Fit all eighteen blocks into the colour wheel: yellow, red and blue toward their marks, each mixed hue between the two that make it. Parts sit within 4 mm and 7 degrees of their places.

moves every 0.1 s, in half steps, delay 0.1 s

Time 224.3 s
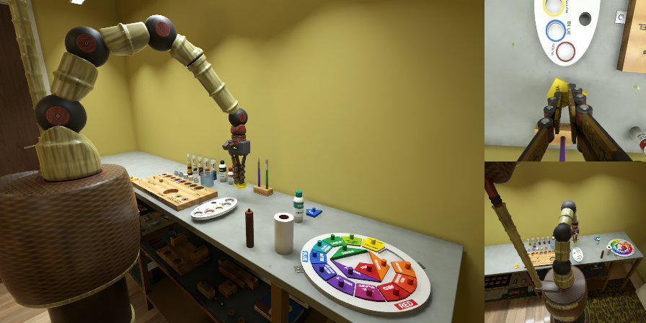C514 R497585511500600500422500563009e436443476

B502487516
B504472534
B506459549
B507455553
B506460547
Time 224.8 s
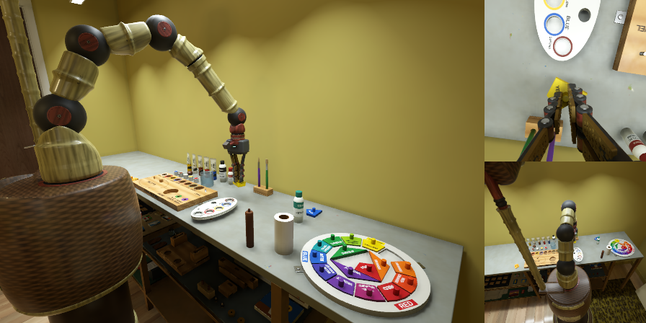C514 R497585516500600500416500555009e440443474

B504474532
B502487517
B500486518
B499472533
B499458549
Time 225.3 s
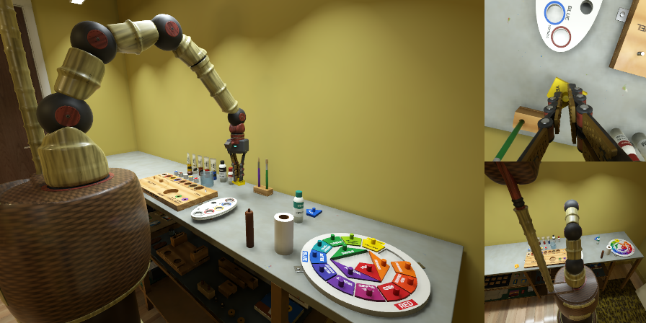C514 R496585521500600499411501546009e443443473

B499453553
B499459546
B499474530
hold
hold
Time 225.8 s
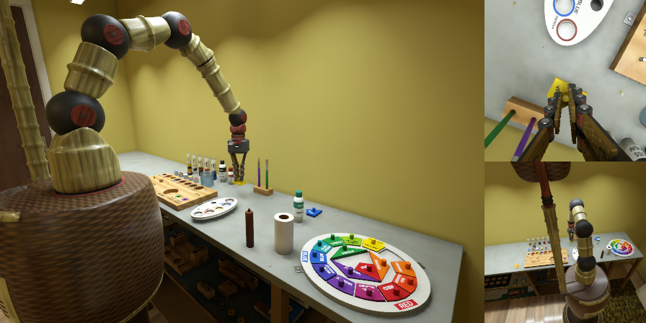C514 R496586524499600500406499533009e448443469

hold
hold
hold
hold
hold
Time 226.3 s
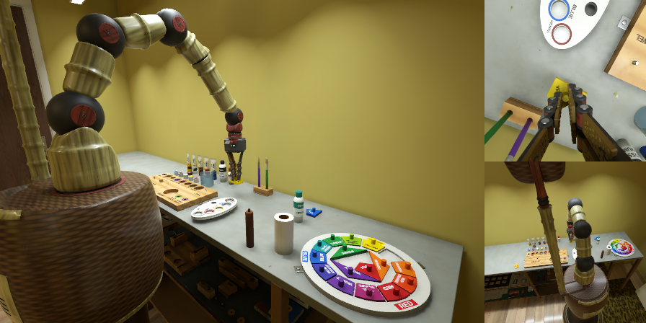C514 R493585524500600500405500532009e446440467

hold
hold
hold
R507484486500504500500
R518466473500510500500
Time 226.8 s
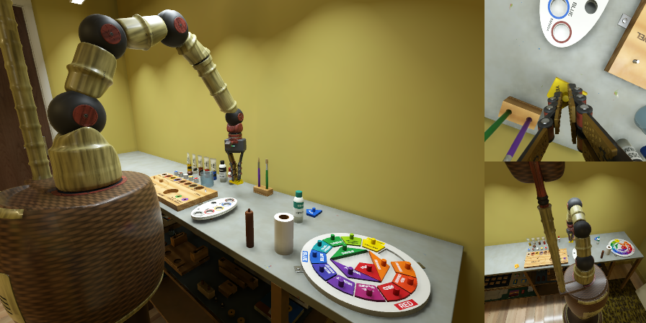C514 R493585524500600499405500532009e446440467

R535440452500522500500
R548424431500530500500
R563424410500540500500
R572440397500546500500
R577470391498548502500
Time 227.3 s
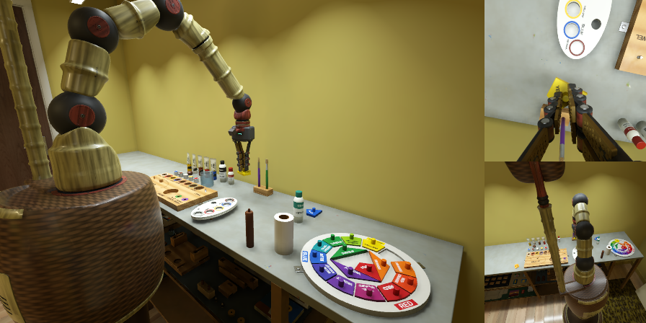C514 R504569508501600500416500555009e446431455

R578492393498548500500
R578504393498548500500
R576504393498550500500
R575504391498550500500
R575504391500548498500
